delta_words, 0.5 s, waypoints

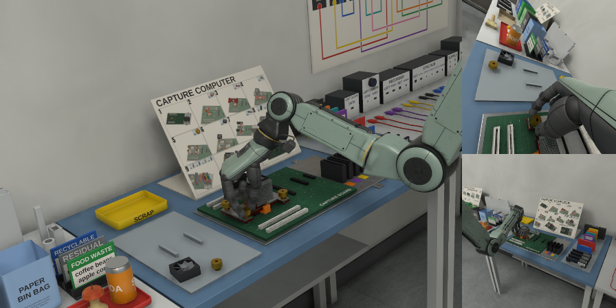R -40 638 1300, 1 100 2, -100 1 -6, 0, tips 6 42 149, 36 66 150, 8 54 84, -14 50 75. Base. Camera 1493, -4 36 93, 99 11 0

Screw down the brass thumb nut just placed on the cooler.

R left 1 away 1 tipaway 0t513506497i491495496m500500500r500500500 B500500500
